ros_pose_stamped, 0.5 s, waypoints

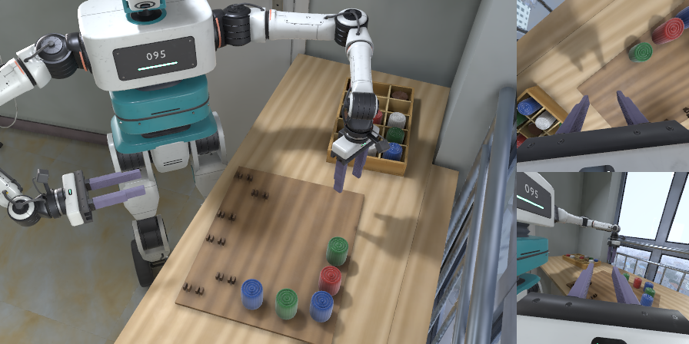R 398 -114 1040, -3 100 0, 100 3 0, 44. L 461 423 932, -1 0 -100, 42 -91 0, 66. Base. Camera 1249 -84 1935, -65 21 -73, 31 95 0
right_pose: {position: {x: 0.3979, y: -0.1145, z: 1.0403}, orientation: {x: -0.492, y: -0.509, z: -0.491, w: 0.508}}
right_gripper: {position: 0.0444}
left_pose: {position: {x: 0.4608, y: 0.4232, z: 0.9322}, orientation: {x: -0.977, y: -0.215, z: 0.004, w: 0.001}}
left_gripper: {position: 0.0665}
base: {forward: 0.0000, left: 0.0000, turn_left: 0.000}

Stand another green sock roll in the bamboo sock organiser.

right_pose: {position: {x: 0.3981, y: -0.1145, z: 1.0400}, orientation: {x: -0.492, y: -0.509, z: -0.491, w: 0.508}}
left_pose: {position: {x: 0.6011, y: 0.3433, z: 0.8838}, orientation: {x: -0.976, y: -0.219, z: 0.000, w: -0.001}}
